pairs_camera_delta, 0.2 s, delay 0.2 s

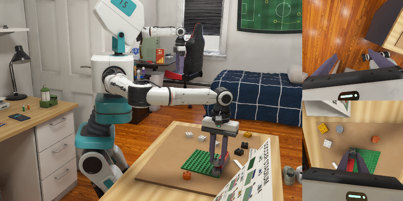R 257 234 1112, -1 96 28, -89 -14 44, 30. L 193 -208 1960, -1 96 28, 10 28 -96, 128. Base. Camera 610, 1 -96 -28

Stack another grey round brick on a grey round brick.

R: position x=+0 y=+11 z=+3 grip=-30 | L: position x=+0 y=+0 z=+0 | base forward=+0 left=+0 turn_left=+0.0
